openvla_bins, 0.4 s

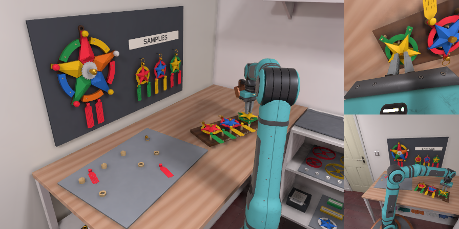R 420 -19 1450, 1 90 43, -91 19 -37, 13. Camera 708, -1 -90 -44

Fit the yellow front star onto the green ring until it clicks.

128 133 131 128 128 128 17
